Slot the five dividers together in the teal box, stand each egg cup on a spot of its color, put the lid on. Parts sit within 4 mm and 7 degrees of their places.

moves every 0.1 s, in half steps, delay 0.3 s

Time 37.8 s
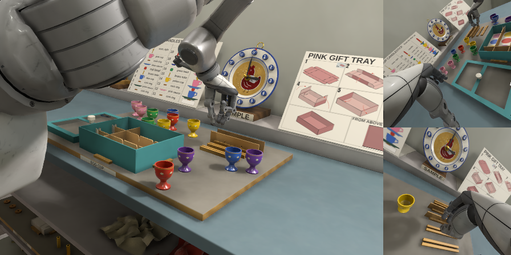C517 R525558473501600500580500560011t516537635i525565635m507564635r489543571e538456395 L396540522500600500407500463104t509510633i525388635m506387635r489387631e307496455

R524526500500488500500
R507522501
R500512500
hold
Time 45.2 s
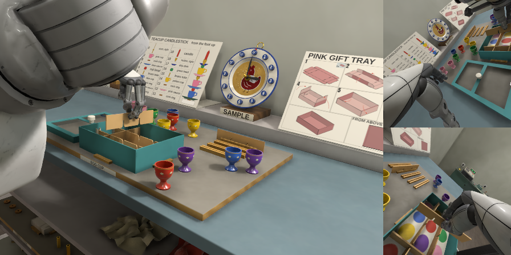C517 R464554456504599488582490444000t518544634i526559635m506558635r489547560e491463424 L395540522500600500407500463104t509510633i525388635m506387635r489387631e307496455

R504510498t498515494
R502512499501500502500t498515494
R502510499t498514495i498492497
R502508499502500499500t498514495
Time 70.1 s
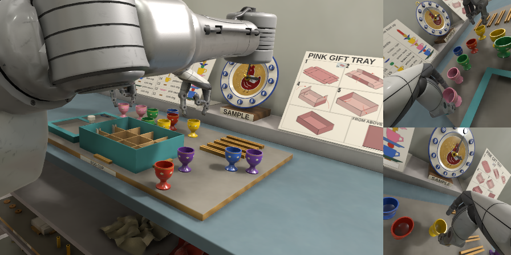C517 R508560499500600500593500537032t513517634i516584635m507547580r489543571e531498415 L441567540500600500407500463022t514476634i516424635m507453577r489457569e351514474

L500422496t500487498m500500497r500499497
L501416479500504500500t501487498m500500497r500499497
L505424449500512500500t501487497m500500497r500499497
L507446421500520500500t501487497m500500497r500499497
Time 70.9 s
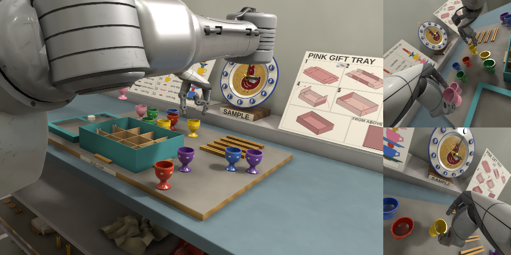C517 R508560499500600500593500537032t513517634i516584635m507547580r489543571e531498415 L442546528500600501404500473021t514476634i517423635m507453569r489455561e346503473

L512500384497528499500t501487498
L511498387497528499500t501487498
L511500387498528501500t501487498
L512500384498530501500t501487497
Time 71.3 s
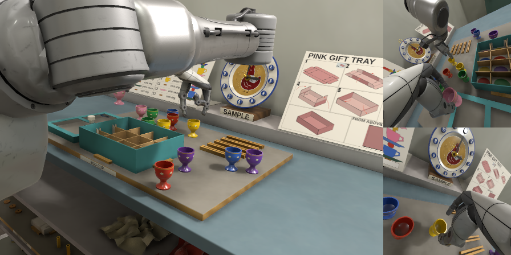C517 R508560499500600500593500537032t513517634i516584635m507547580r489543571e531499415 L444546507500600501400500490022t514475634i517423635m507452568r489454560e338503471

L512500384497530499500t501487497e503502501
L513500386497528499500t501487497
L513500386498528501500t501487497
L511502391498526501500t501487497
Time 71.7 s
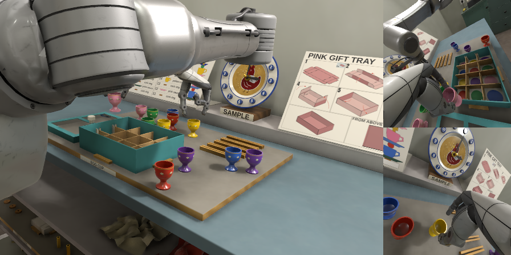C517 R508560499500600500593500537032t513517634i516584635m507547580r489543571e531499415 L447546480500600501401500514022t514476634i517423635m507451567r489454560e336504471

L511504400498524501500t501487497
L508510423498518501500t501487497
L504520456497510499500t501487498
L502520481497506499500t501487498
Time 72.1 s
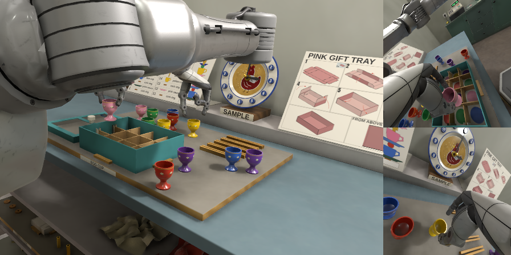C517 R508560499500600500593500537032t513517634i516584635m507547580r489543571e531498416 L449546457500600501406500533022t514475634i517423635m507451567r489454560e338504471

L501512493t501487497
Lt501487497
Lt501487497
Lt501487497
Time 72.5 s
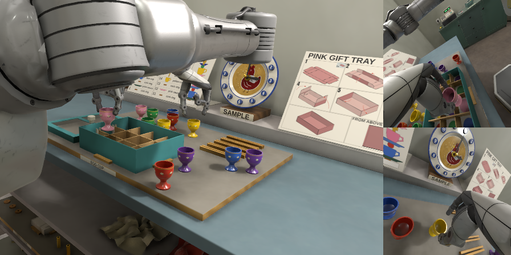C517 R508560499500600500593500537032t513517634i516584635m507547580r489543571e531498416 L450550449500600500408500540022t514476634i517424635m507451567r489454560e341507472

Lt501487497
Lt501487497
Lt501487498
Lt501487498
L500498500t501487498
Lt501487497
Lt501487497
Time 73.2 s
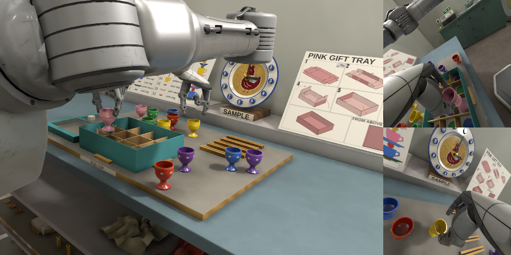C517 R508560499500600500593500537032t513517634i516584635m507547580r489543571e531498416 L450550448500600500408500540022t514475634i517423635m507451567r489454560e341507472

Lt501487497
Lt501487497
L499502498t501487497
R501506497 L499518498t501487497
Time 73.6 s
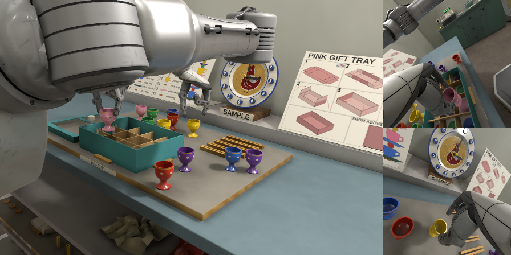C517 R508560499500600500593500537032t513517634i516584635m507547580r489543571e531498416 L450550449500600500408500540022t514475634i517423635m507451567r489454560e341507472

R501514497 L498536496t501487497
R499522498500502500500 L498554496500498500500t501487497
R499522498 L499564498t501487498
R499520498 L499554498t501487498
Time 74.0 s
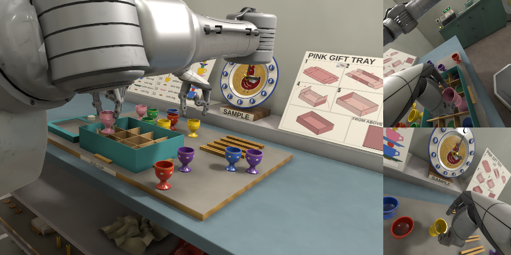C517 R508561499500600500593500537032t513517634i516584635m507547580r489543571e531498416 L450553449500600500408500540022t514475634i517423635m507451567r489454560e341509472

R500514496t501502500i500499500 L499536498t500490498i500510498
R500510496t501504500i500495500 L501516497t500497499i500503499
R501506497t500505500i500496500m500500499 L500504496t500500499i500499500
Rt500501500i500500501m500500501 Lt500501500
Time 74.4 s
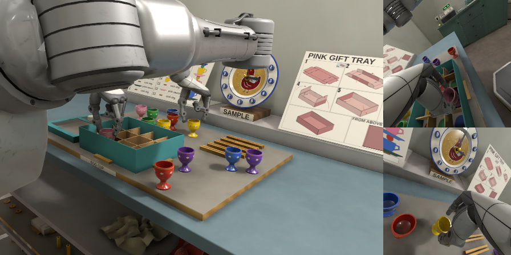C517 R508565499500600500593500536032t513517634i516584635m507547580r489543571e530501416 L450564449500600500408500539022t514476634i517424635m507451567r489454560e340517471

Rt500499500i500501500m500500501 Li501499500
Rt500504499i500495499m500500499r500500499 Lt500501500
Rt500501500i500498500m500500499r501500500 Lt499502500i500498500
Rt501503500i500496500r500500501
Rt501503500i500496500m500500501r500500501 Lt500502500m500501503r500501502
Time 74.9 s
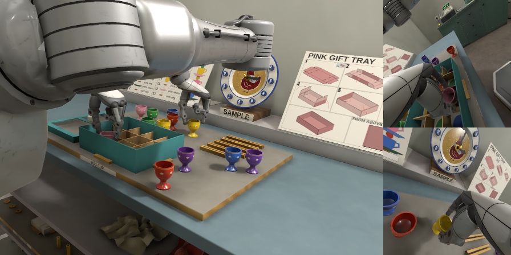C517 R508567499500600500593500536028t514520634i516582636m507547581r489543571e530502416 L450566449500600500408500539025t514477634i517421635m507451567r489454560e340518471

Ri500495500 Lm500502507r500501506
Rt500502500i500498500r500500499 Li500499500m500502508r500503507
Rt500507499i500493499m500500498r500500498 Li499499500m500501507r500502507
Rt501512498i501489497m500500496r500500497 Li499499500m500500505r500501505
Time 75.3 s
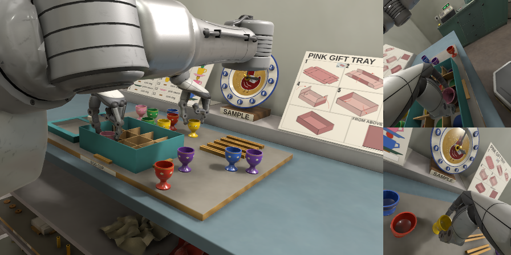C517 R508567499500600500593500536024t514523634i516578635m507547580r489543572e530502416 L450566449500600500408500539028t514479634i517420635m507452568r489454560e340519471

R499496498t501512497i502488497r500500497 L499496498m500499504
R498484496t501514497i502487497m500500497r500500497 L499482498r500500502e502482504
R500466496t501513498m500500497r500500497 L500464500
R501446497t501513498m500500497r500500497 L502442504
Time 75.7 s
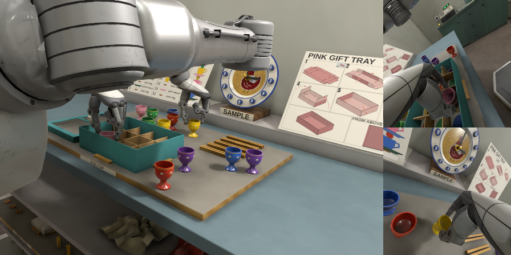C517 R508567499500600500593500536022t514523634i516577635m507547578r489543570e530502416 L449566449500600500408500539028t514480634i516419635m507454578r489457569e340519471

R500428496500498500500t501513498m500500497r500500497 L505432515501496502500t500502500i500498500
R492418484500494500500t501513498m500500497r500501497e506466495 L514450549501490502500t499503500i500497500
R485424467498488501500t501513498m500500497r500501497 L525478581500484500500
R476452445498478501500t501513497m500500497r500501497 L529496599500480500500
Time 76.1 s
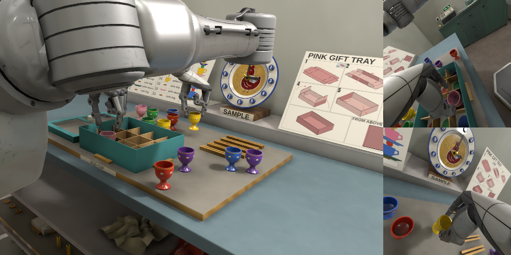C517 R508561499500600500593500536021t514524634i517576635m507547574r489543566e530499416 L450559449500600500408500539028t514480634i516419635m507453580r489457571e340513471

R466480423500470500500t501513497m500501497r500501498 L528500602500480500500
R461494412500468500500t501513497 L527502600502480499500
R459498413498466501500t501513498m500501499r500502499 L527502600502480499500
R459500413498466501500t501513498m500501499 L528502602502480499500e541500507
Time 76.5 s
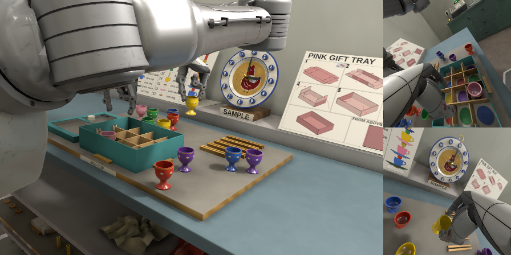C517 R505546492500600500589500545021t514524634i517576635m507547570r489545562e535491411 L454553465500600500404500529032t513483634i516416635m507453580r489457571e344509473

R459500413498466501500t501513498 L527502600502480499500e545498507
R459500413496466502500t501513497 L527502600504478500500e547498507
R459500413496466502500t501513497 L528502602504478500500
R459500413498466501500t501513497 L528502602502480499500
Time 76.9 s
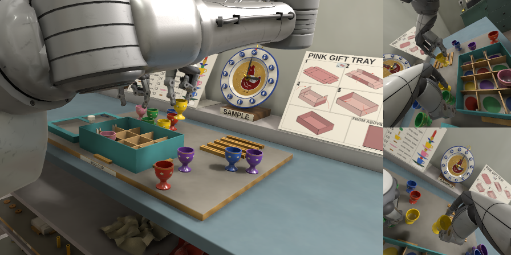C517 R495545472500600501573499568022t514524634i517576635m507549568r489547560e545489402 L461553490500600499401500513033t513483634i516416635m507453580r489457571e350509474

R460500415498466501500t501513497 L527504600502480499500
R464504424498470501500t501513498 L524510588504482500500
R470510437498476501500t501513498 L519516573504484500500
R479516459498484501500t501513498 L510524546
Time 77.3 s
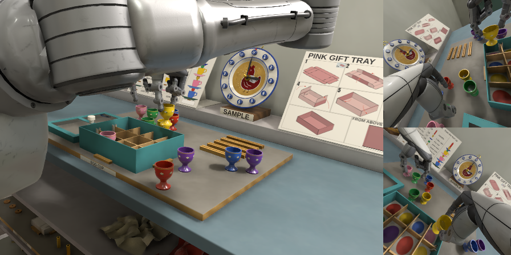C517 R488546456500600501556499583022t514524634i517576635m507549567r489547560e551488395 L466554509500600498400500500033t513483634i516416635m507453580r489457571e362508475

R490520483t501514497i501488498 L504526518502496499500
R495514494t501514497 L500518504
R496506497t501513497
Rt501513497i501487497 L498500496
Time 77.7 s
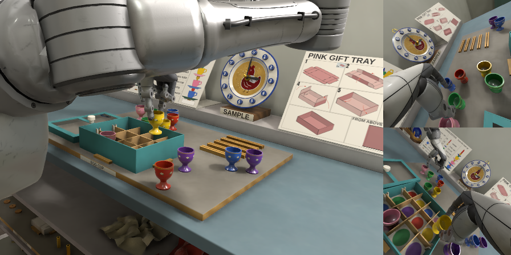C517 R482548443500600501540499592022t514524634i517576635m507549567r489547560e553488391 L470558526500600499401500489033t513483634i516416635m507453580r489457571e373510475

Rt501512497
Rt501512497
Rt501513497
Rt501513498
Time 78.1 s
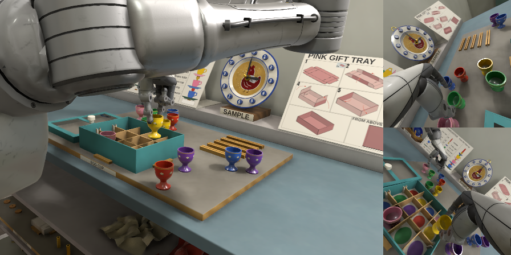C517 R481550442500600500540500592022t514525634i517577635m507549567r489547560e553489392 L471560526500600499401500489033t513483634i516416635m507453580r489457571e374511475

Rt501513498
R497498499t501513498
Rt501513497 L496496497
R497498499t501513497
Rt501513497
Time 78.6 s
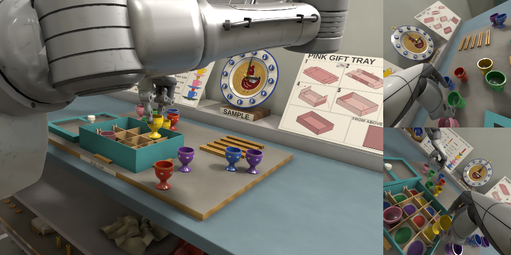C517 R481550442500600500540500592022t514524634i516577635m507549567r489547560e553489392 L471560526500600499401500489033t513483634i516416635m507453580r489457571e374512475

Rt501513497
Rt501513497 L499498498
R496508497t501513497 L499502498
R498524496500498500500t501513498 L499510498502498499500
R498544496t501513498 L498518496e504504500
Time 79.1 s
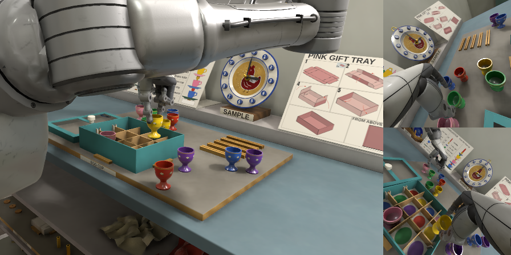C517 R481550443500600500540500592022t514524634i516577635m507549567r489547560e553489392 L470560526500600499401500489033t513483634i516416635m507453580r489457571e373511475

R499560498t501513498 L498522496e506506499
R499558498t501513497 L499520498e510514498
R499544498t501513497 L499516498e510514498
R498526496t500507499i500494499 L499510498t500496500i500503500
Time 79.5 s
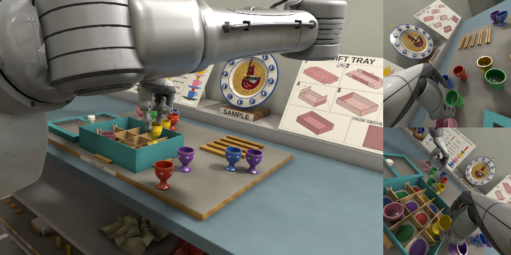C517 R481557442500600500539500592022t514524634i516577635m507549567r489547560e553493393 L470563526500600500401500488033t513483634i516416635m507453580r489457571e373512475

R498510496t500500501i500499500 L498506496t500497500i500502500
Rt500499500i500501500 L498502496t501493500i501507500m500500498r500500499
Lt500499500i500502500m499500500r500500501
Rt500500499i500501500 Lt500498500i500502500r500499500
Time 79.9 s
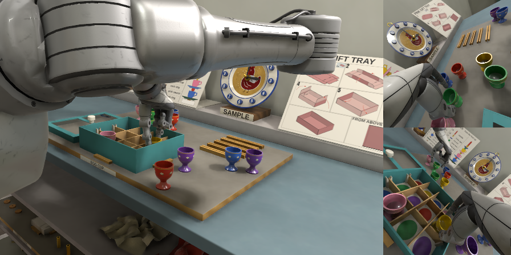C517 R481566442500600500539500592023t514524634i516577635m507549567r489547560e553499394 L471567526500600500401500488030t513481634i516417635m507453580r489457571e373514475

Rt500499500i500501500 Lt500494499i500506499m500500499r500499499
Rt499497500i500503500 Lt500499500i500502500m500500501r500500501
Lt500501500i500499500r500501501
Rm500499504r500498504 Lt500497500i500504500m500500501r500501500
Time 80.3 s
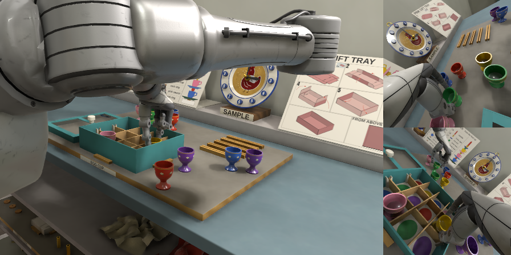C517 R481566442500600500539500592025t514522634i516579635m507549567r489547560e553499393 L471567526500600500401500488025t514478634i517421635m506453580r489456571e373514474

Rm500499506r500497507 Lt501491499i501509499m500500497r500500497
R499496498m500500506r500497507 L497496499t501487498i501512498
R499482498m500500507r500499506 L497482499t500488498m500500497r500500497
R499466498m500500506r500500504 L498464496t501487497i501513497m500500497r500500497
R504444498m500499505 L498440496t501487497m500500497r500500497
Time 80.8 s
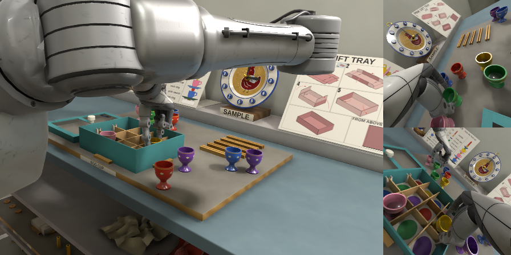C517 R481566442500600500539500592029t513519634i516582635m507548570r489545563e553499393 L471567526500600500401500488023t514476634i517422635m507453580r489457571e373514474

R514432498500498500500t500502500i500498500r500500502 L497422493t500488497m500500497r500500497
R547450496500494500500t501505500i500495500 L491418476501494502500t501488497m500500497r500499497
R582478495498490501500t501508500i500491500 L482428451501488502500t501488498m500500497r500499497
R601496494498488501500t502510500i500490500 L472454427500482500500t501488498m500500497r500499497e432474501
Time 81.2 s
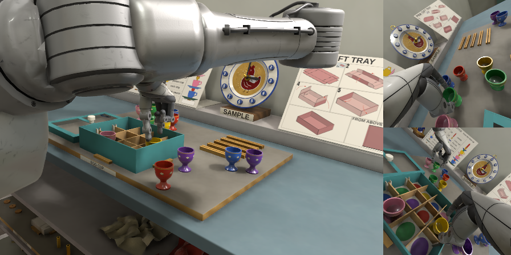C517 R482559442500600500539500592029t513519634i516582635m507547579r489544570e553495392 L470560526500600500401500488021t514475634i516423635m507453575r489457566e373511475

R606500495500488500500t502511500i501489500 L464484409500478500500t501488498m500500497
R603502494500488500500t501505500i500495500 L459500402497474499500t501487497m500499497r500499498
R601504494500488500500t500503500i500496500 L458502401497474499500t500487497
R601504494500490500500t500499500 L458502401498474501500t500487497r500498499
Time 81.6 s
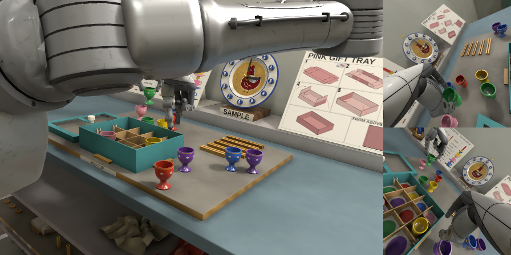C517 R494553442500600499534501594019t514525634i516575636m507547580r489544572e563489374 L468546519500600501402500482021t514475634i516423635m507453571r489456563e362503475

R603502494500490500500t500504499i501493498m500500499r500500499 L458500401498474501500t500488497
R602502496500488500500t500501500i500499500m500500501r500500499 L459500402498476501500t500488497
R599504495500488500500i500499500m500500501 L461502403498476501500t500488498
R589510496500490500500t500504499i500496499m500500499r500500499 L465506411498478501500t500488498e485502496
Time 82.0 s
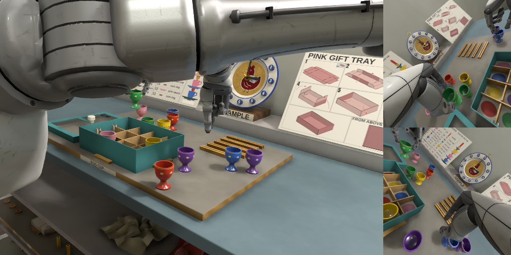C517 R519554441500600499525501597008t516533634i517567636m507547580r489544572e569487351 L458546496500600501408501461021t514475634i516423635m507452568r489454561e347503474

R572518497500492500500t500501500i500501500m499500500r500500501 L468510427498480501500t500488498
R543522497r500500501 L481516454498488501500t500487497
R514524498m500500501 L491522480t500487497
R502516499 L497518493498498501500t500487497
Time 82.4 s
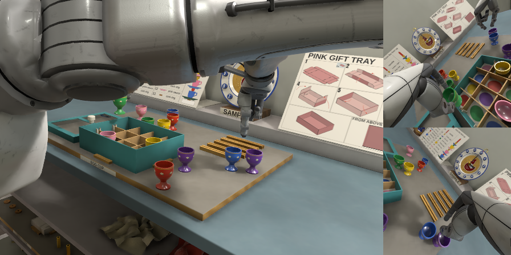C517 R539555440499600498517502598005t516534634i517564635m507547580r489544571e570487337 L451546478500600501415501447022t514475634i516424635m507452568r489453560e340505472

R497506499 L496508497t500488497
L496500497498500501500t500488497
Lt500488498
Lt500487498
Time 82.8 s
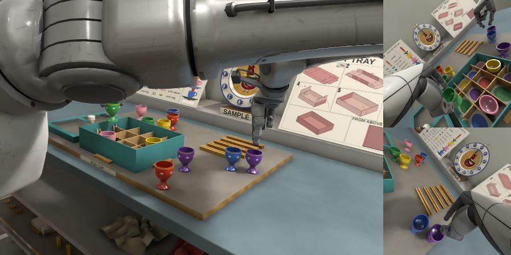C517 R547560440499600498515502599005t516535634i517565635m507547580r489544571e570488335 L448549469500600501420501440021t514475634i516424635m507452568r489453560e340508472

Lt500487498
Lt500487497
Lt500487497
R496496500 Lt500487497
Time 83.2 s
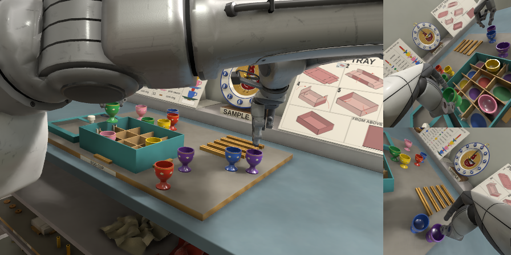C517 R547560440499600498515502599005t516535634i517565635m507547580r489544571e570488335 L448550469500600500420500440022t514475634i516424635m507452568r489453560e340507472

L497500499t499488497
Lt499488497
Lt499488497
Lt499487497
Lt499487497
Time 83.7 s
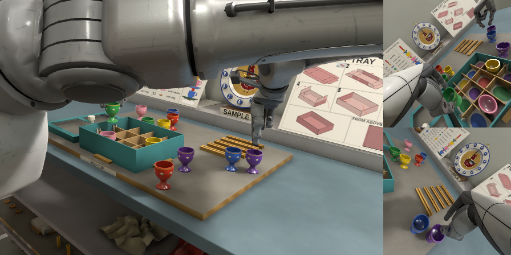C517 R547560440499600498515502599005t516535634i517565635m507547580r489544571e570488336 L448550469499600500420500440021t514475634i516424635m507452568r489453560e340508472

R497502499500498500500 L496506497502500499500t499487497
R497508499 L493524494505500496500t499488497
R499516498501500497500 L493544494505502496500t499488497
R499522498 L494560496t499488497
R497522499 L496558497t499487498
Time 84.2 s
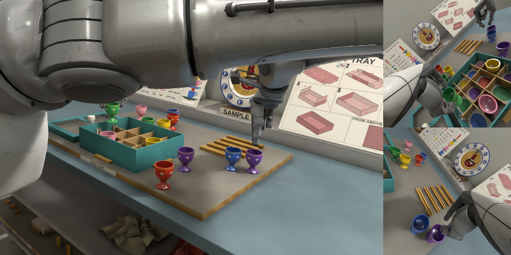C517 R547560440499600498515502599005t516535634i517565635m507547580r489544571e570489336 L448550469500600500420500440021t514475634i516424635m507452568r489453560e339508472

R497518499 L497544499t499487498
R497512499t501503500i500498500 L497524499502498499500t499494499i501507499
R499506498t501505500i500496500 L498508496t500500499i500501500
R499502498 L498500496500498500500i500499500
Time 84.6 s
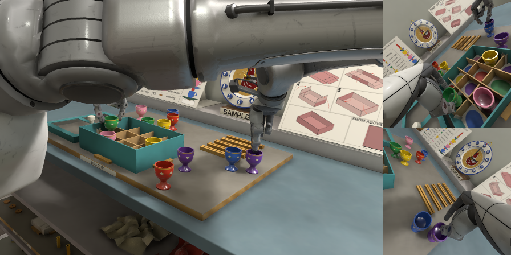C517 R547565440500600498514502599005t516535634i517565635m507547580r489544571e571490336 L447562469501600502419502441022t514475634i516424635m507452568r489453560e338518470

Rt500504500i500496500 L497498499t500501500
Rt500503500i500496500 Li500499500
Rt501503500i501496500 Lt500501500i500499500
Rt501504500i501495500 Lt500502500i500497500
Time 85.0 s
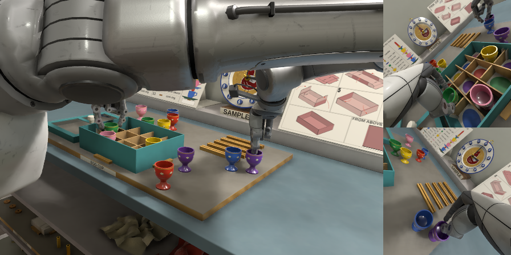C517 R547567440500600498514501599000t517539634i517562635m507547580r489544571e571491337 L447566468501600503420503440024t514477633i516422635m507452568r489453560e338521470

Rt500501500i500498500 Li500498500
Rt501505498i501494497m500500498r500500499 Li500498500m500501504r500502503
Rt501510496i502489495m500500496r500500497 Lt500501500m500501506r500503507
R497490499t501513495i502489495 L497492499t500501500m500500506r500503507
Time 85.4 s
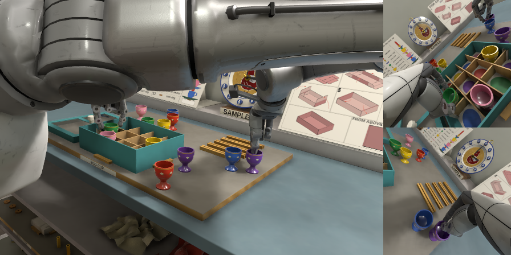C517 R547567440500600498514501599000t517541634i518559636m507547580r489544571e571491337 L447566469501600503420503440025t514478634i516421635m507452568r489453560e338521470

R496472497t501512496m500500497r500500497 L497478499m500500507r500501506
R496448497t501511496m500500497r500500497 L497460499m500500506r500500504
R497422499t501511496m500500497r500500497 L499444498r500500503e502456508
R481416498500494500500t501511496m500500497r500500497 L514446511500508500500t500497500i500503500m500500502
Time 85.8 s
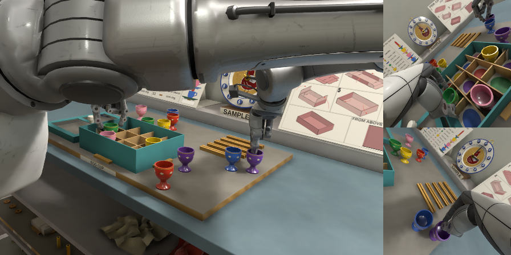C517 R547567440500600498514502599000t517543634i518557635m507547577r489544569e571491337 L447565469501600503420503440028t514479634i516419635m507453574r489456567e338520470

R452424496500486500500t501511496m500500497r500501497 L537460536498518501500t501494500i500507500
R425448495498478501500e497482517 L554478554498526501500t501491500i500510500m500500501
R404476494498472501500t501511496m500500497r500501497 L561492560500532500500t501490500i500511500
R391492494500470500500 L565500562500534500500t501491501i500505500
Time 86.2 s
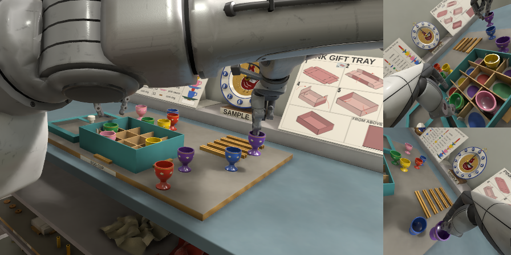C517 R546553440500600499513501599000t517543634i518557635m507547573r489544565e570486334 L448555469501600503419503441027t514479634i516419635m507453579r489457571e339512471

R388498493500468500500t501511496m500501497r500501498 L564502561500532500500t500498501i500505500
R387498491500468500500 L564500561500532500500t500498500
R387498491499468503500 L566500560500532500500t500498499i500504499
R387498491499468503500t501511496r499501499 L566502562500532500500t501492498i501508498m500500498r500500498
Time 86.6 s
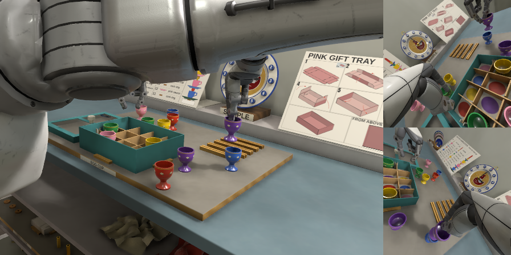C517 R527546439501600499494501600000t517543634i518557635m507547570r489545562e569484339 L461553482500600501408501461011t515468634i516430636m507453580r489457571e349508474

R389498490500468500500 L565502562500532500500t499500500i500501500m499500500r500500501
R387498491500468500500e484508583 L565502562502532499500t500497499i500503499m500500499r500499500
R388498493499468503500 L564502561502530499500t500493498i501507498m500500497r500499497
R393498493499470503500 L559508554502528499500t500501501i500497501m500500501r500500501
